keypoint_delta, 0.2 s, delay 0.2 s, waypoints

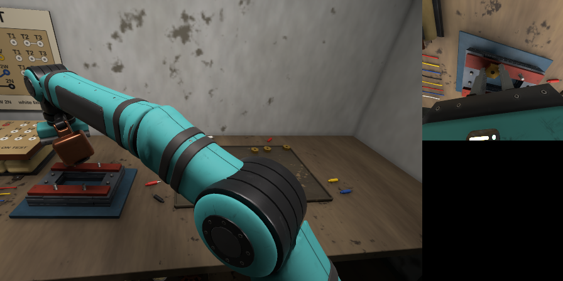R -375 386 530, 0 100 0, 84 0 55, 27. Camera 465, 3 48 87, 100 -7 0

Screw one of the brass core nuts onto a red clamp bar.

R499502499523499517479499484
